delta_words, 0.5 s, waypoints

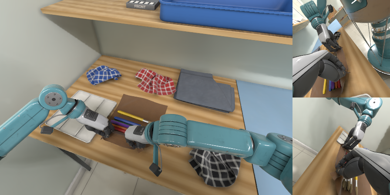R -34 486 189, 0 100 0, -86 0 51, 0, tips 16 45 123, 23 55 125, 3 53 124. L -170 485 233, 0 100 0, -100 0 10, 0, tips 15 -46 122, 21 -59 125, 4 -56 123. Base. Head 9 49. Camera 1323, 0 75 66, 100 0 0

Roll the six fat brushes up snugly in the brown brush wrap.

R right 3 up 6 away 4 tipaway 0t502518491i497483493m501495497 L right 2 up 6 away 4 tipaway 0t503485493i499513495m500504498 B500500500
